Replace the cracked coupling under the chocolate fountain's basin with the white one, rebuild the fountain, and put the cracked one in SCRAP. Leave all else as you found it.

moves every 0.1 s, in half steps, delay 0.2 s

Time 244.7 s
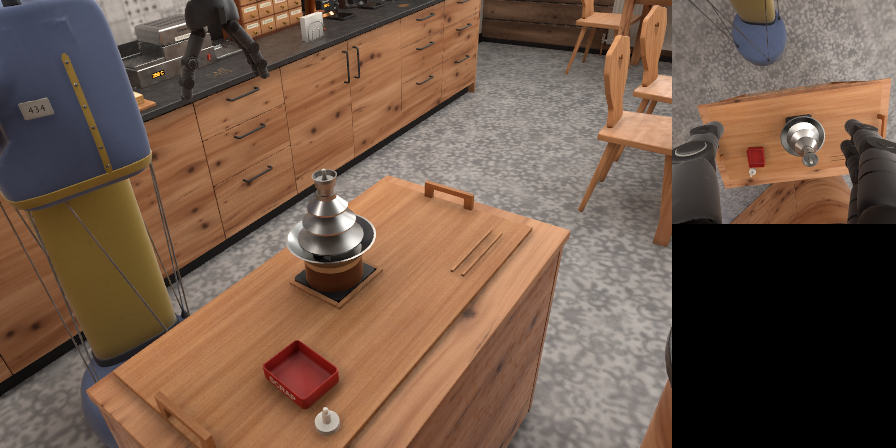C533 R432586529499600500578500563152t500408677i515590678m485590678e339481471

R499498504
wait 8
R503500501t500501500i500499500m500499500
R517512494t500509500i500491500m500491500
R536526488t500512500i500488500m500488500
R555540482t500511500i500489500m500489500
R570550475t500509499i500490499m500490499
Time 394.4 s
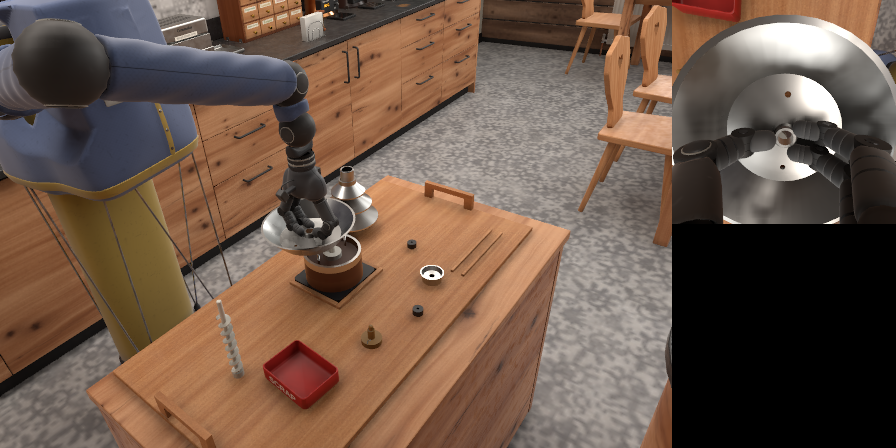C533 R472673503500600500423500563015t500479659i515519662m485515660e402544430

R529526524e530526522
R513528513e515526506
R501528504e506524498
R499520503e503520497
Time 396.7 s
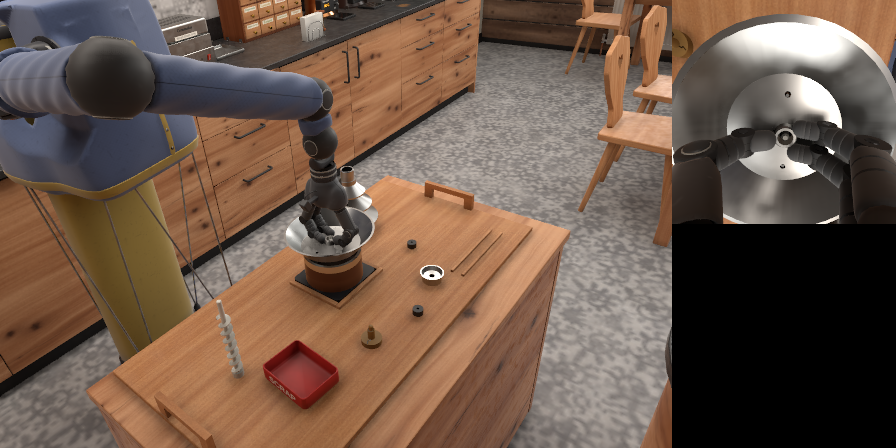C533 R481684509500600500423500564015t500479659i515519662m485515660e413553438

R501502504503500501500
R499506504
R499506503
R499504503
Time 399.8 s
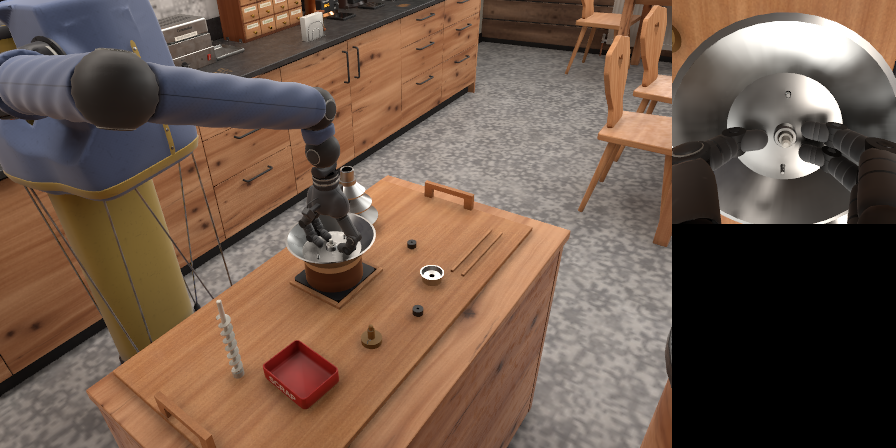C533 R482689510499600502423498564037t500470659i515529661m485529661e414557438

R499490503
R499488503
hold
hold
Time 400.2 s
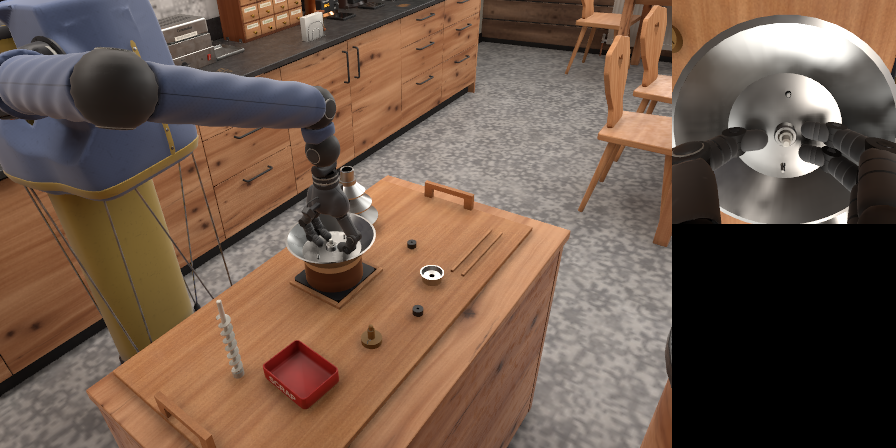C533 R482688509499600502423498564037t500470659i515529661m485529661e413556438

R499478504
R499454504
R499436503498500501500
R497432503
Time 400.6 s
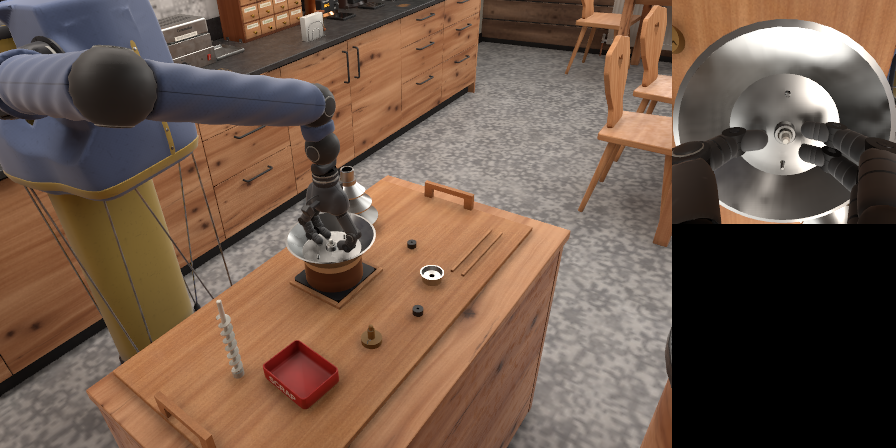C533 R482686510499600502423498564037t500470659i515529661m485529661e413555437

R499440504497500499500e494460508
R499458504496500499500
R499478503
R499492503
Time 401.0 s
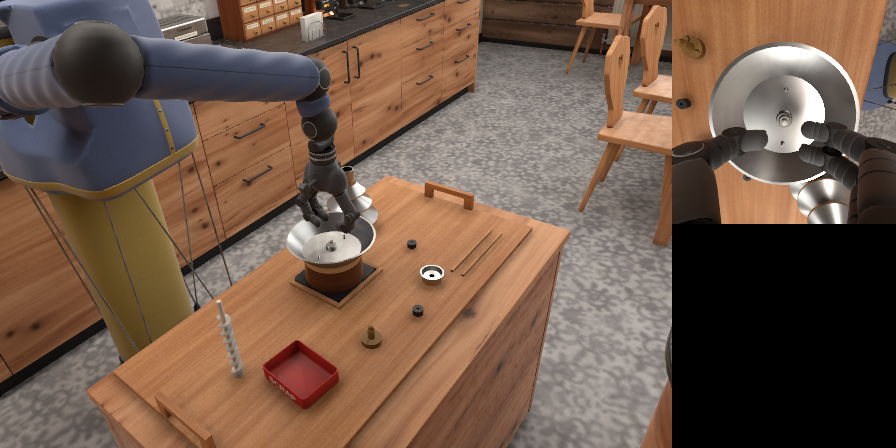C533 R482672510500600501423499564037t500470659i515529661m485529661e411546438

hold
hold
hold
Rt500493507i500507506m500507506
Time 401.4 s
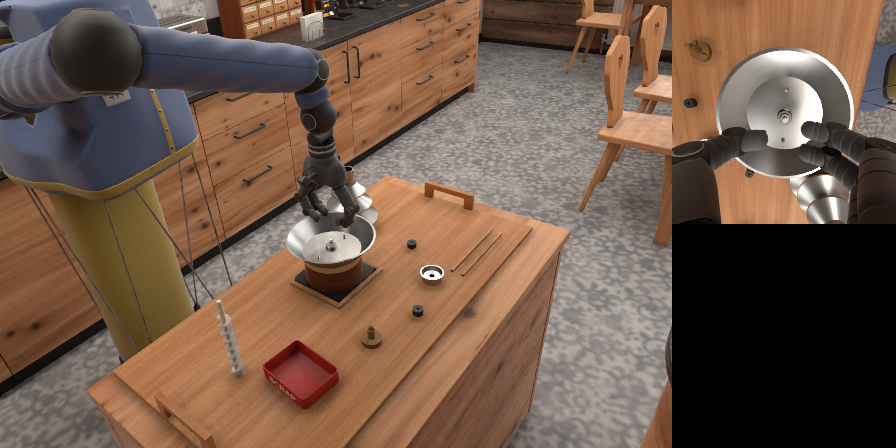C533 R482670510500600500423500564037t500470659i515529661m485529661e411543439

Rt500477516i500526516m500526516
Rt500457519i500548518m500548518
Rt500448511i500553511m500553511
hold
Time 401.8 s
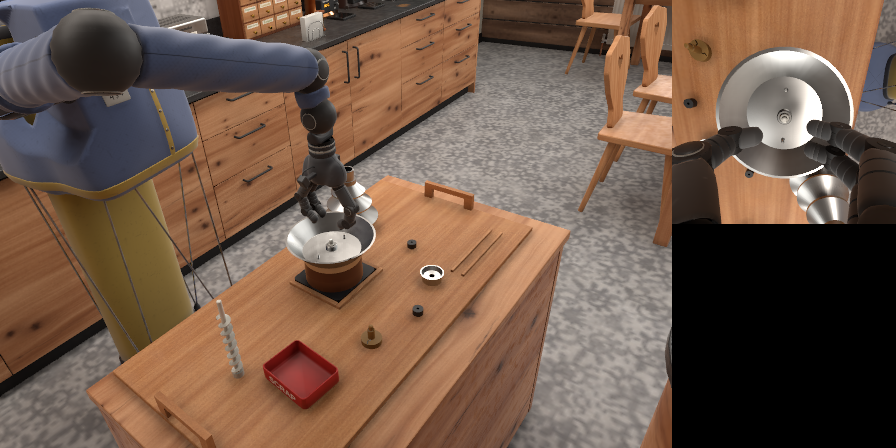C533 R482670510500600500423500564065t500456670i515544672m485544672e411543439

Rt500478497i500518498m500518498
Rt500492498
hold
R502498499t500504500i500496500m500496500
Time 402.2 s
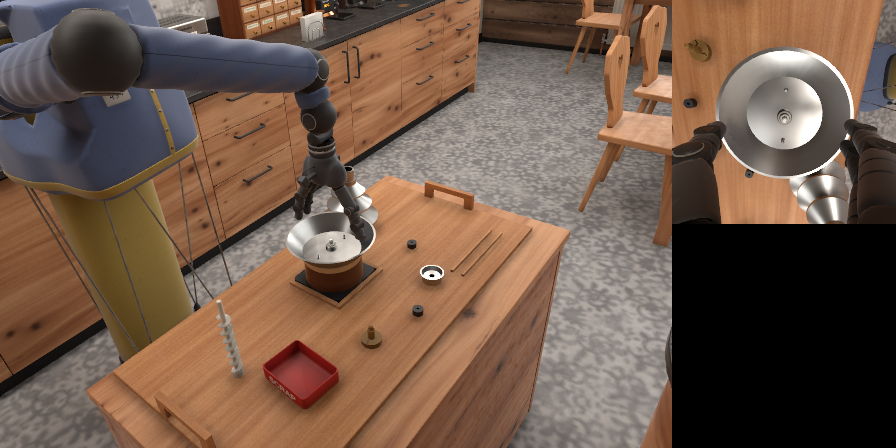C533 R482670510500600500423500564152t500410677i515590678m485590678e411543439

R519492487499494498500t500513500i500488500m500488500
R537486473499488498500
R555480456500480500500t500510499i500490499m500489499
R570478445500472500500t500507499i500490499m500490499
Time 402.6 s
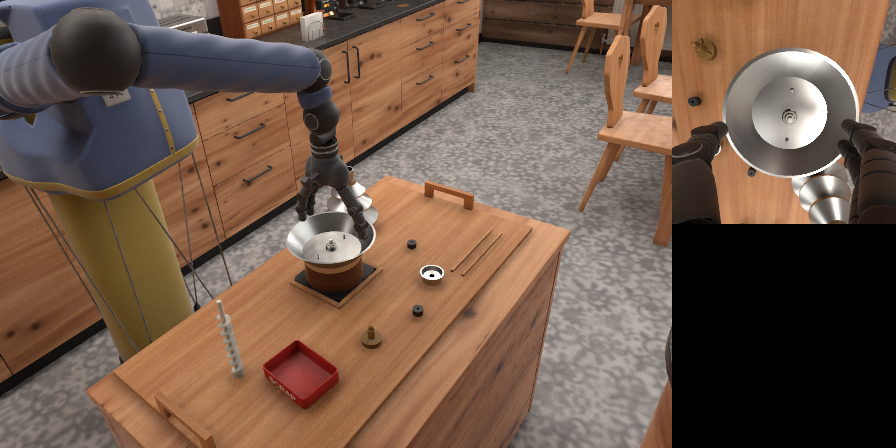C533 R485669507500600500421500561143t500417677i515582679m485582679e411543439

R579478440500468500500t500506500i500489500m500489500e516486522
R578482438497464499500t500506500i500488500m500488500e520486527
R578488438497462499500t500506500i500487500m500487500e523492530
R578494438497462499500t500507500i500488500m500488500
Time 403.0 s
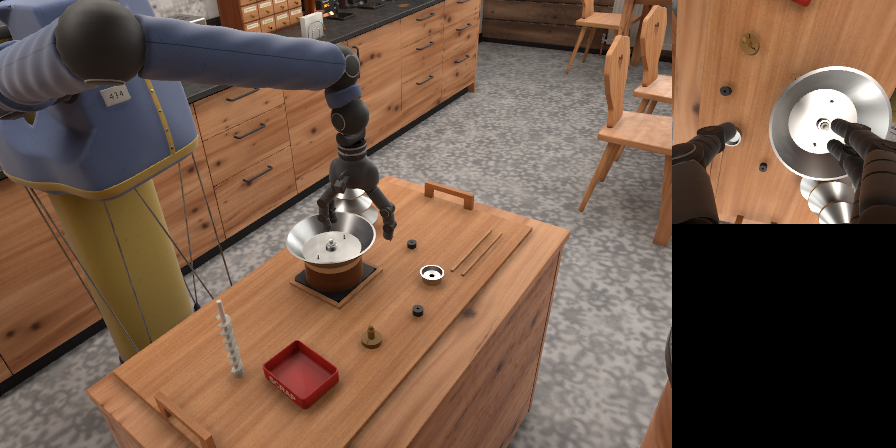C533 R500665494499600500409499542121t500426677i515569678m485569678e412540442

R580502437499462498500t500508500i500488500m500488500
R577512441499464496500t500508500i500488500m500488500
R568532446497466497500t500509500i500488500m500488500
R557550456497470499500t500509500i500488500m500488500
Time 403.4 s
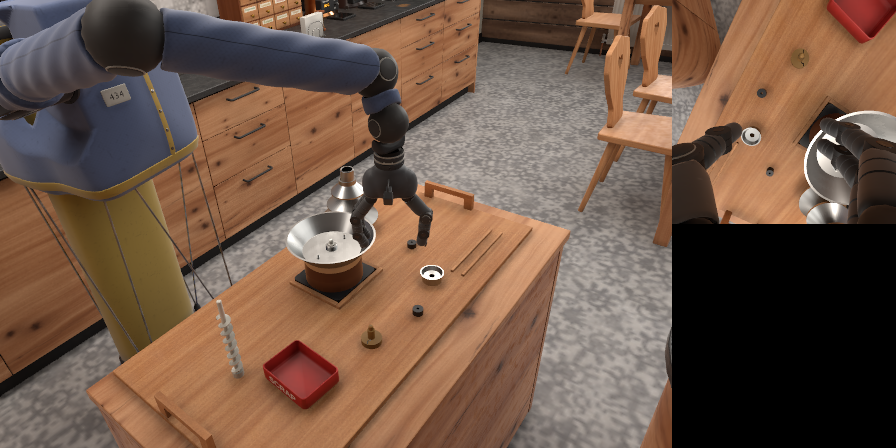C533 R518665480499600501401499514098t500434677i515555678m485555678e419540449

R537570473497478499500t500510500i500488500m500488500
R517580488497486497500t500510500i500488500m500488500
R503586497t500510500i500488500m500488500e519558506
R498582501499498498500t500512500i500488500m500488500e517556507
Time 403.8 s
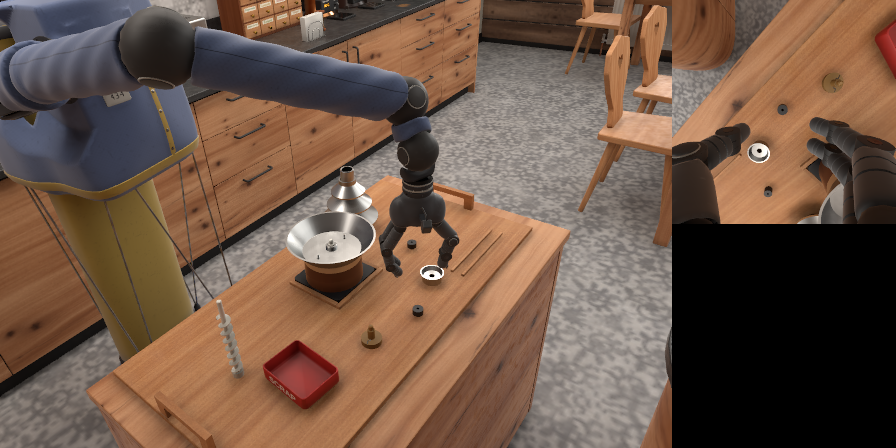C533 R529678471499600500400499494073t500445677i515541678m485541678e427548457

R499566504t500512500i500490500m500494500e512550504
R499546504t500512500i500495500m500495500e508550499
R499522503t500512500i500496500m500496500e503534497
Rt500512500i500498500e502520499
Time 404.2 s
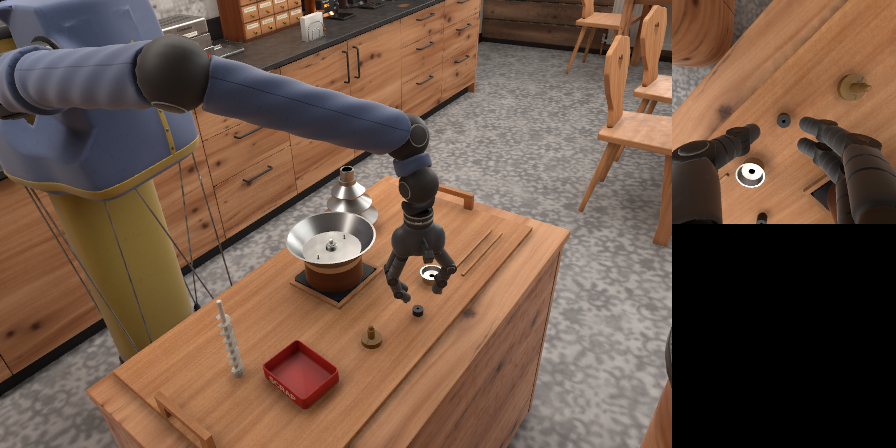C533 R529694471499600500400499492047t500459677i515528678m485529678e430558458

Rt500503499i500496499m500496499
Rt500512496i500489497m500489497
Rt500503499i500498499m500498499
Rt500514497i500492498m500492498
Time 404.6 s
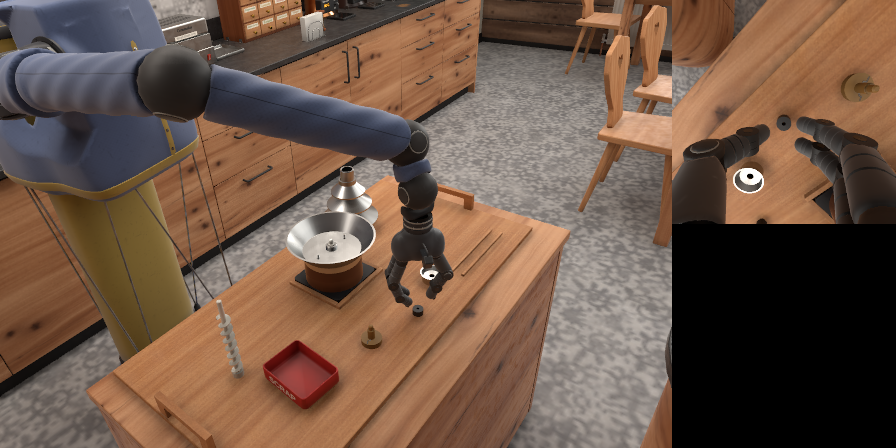C533 R529696471500600500400500492033t500470676i515525678m485525678e430562456

Rt500498502i500506502m500506502
hold
hold
hold
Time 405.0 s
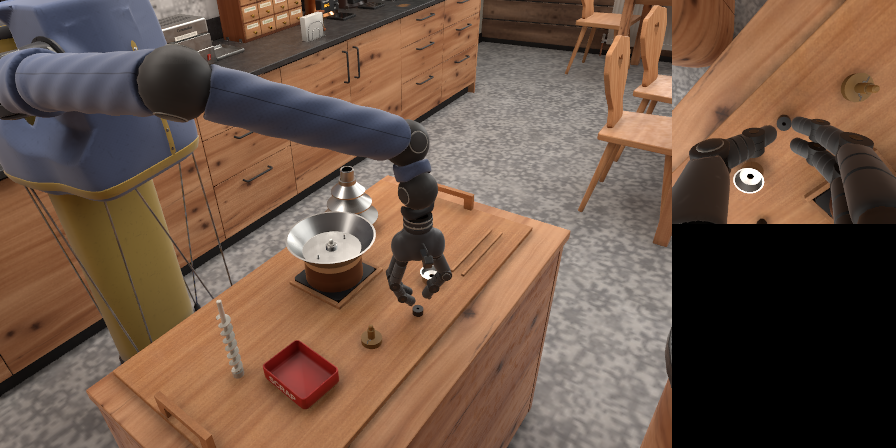C533 R529697471500600500400500492021t500478675i515521677m485521677e430562456

Rm500501500
R499500504
R499512504
R499526504499500498500
R499534504
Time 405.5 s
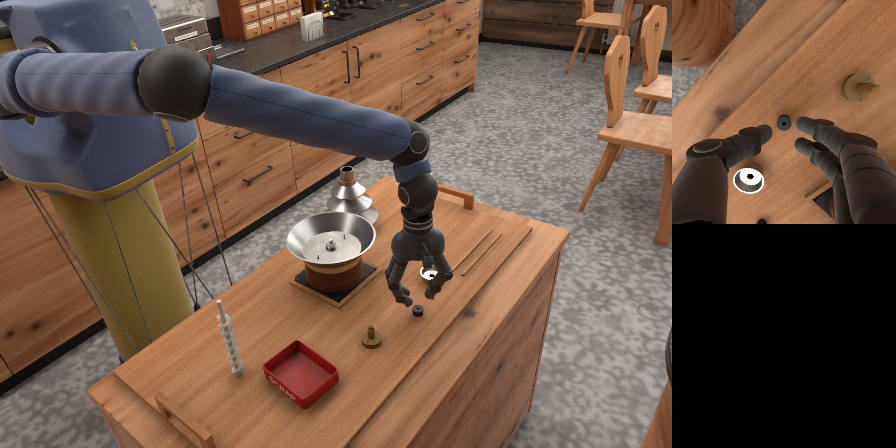C533 R529697471500600500400500492030t500473676i515525678m485526678e430562457

R499532504t500503500i500496500m500496500
R501524504t500504500i500495500m500495500
R501514502i500495500
R499506503t500504500i500495500m500495500
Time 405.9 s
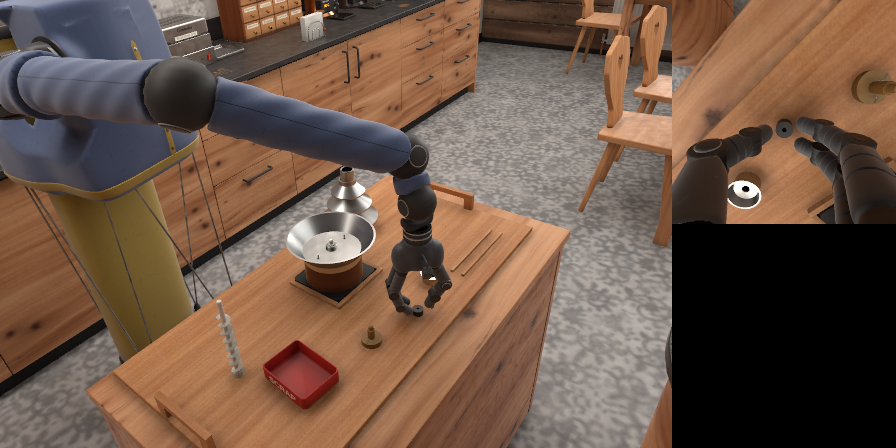C533 R529704471500600500400500492027t500474676i515524678m485524678e431567457

Rt500504500i500495500m500495500
Rt500504500i500495500m500495500
Rt500499500i500499500m500495500
Rm500495500
